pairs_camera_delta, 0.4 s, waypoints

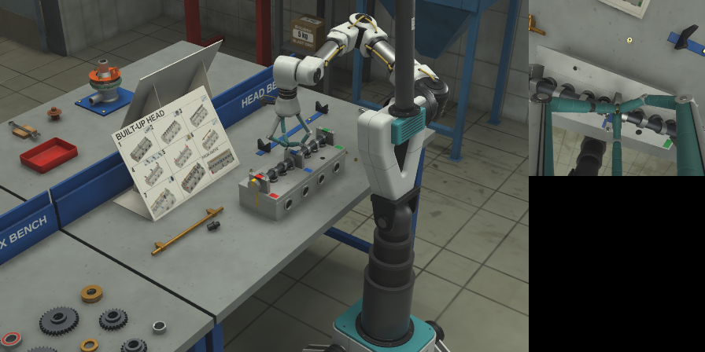R 75 -80 2435, 2 84 54, 74 -38 56, 6, tips 0 -8 167, 8 5 167, -8 5 167. Base. Camera 1388, -2 -84 -54

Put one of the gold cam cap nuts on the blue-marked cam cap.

position x=+0 y=+4 z=+5 rotation rx=+0.3 ry=-8.2 rz=-4.8 grip=-6 thumb thumb_x=+0 thumb_y=+4 thumb_z=-3 index index_x=-7 index_y=-3 index_z=-4 middle middle_x=+7 middle_y=-4 middle_z=-4 | base forward=+0 left=+0 turn_left=+0.0
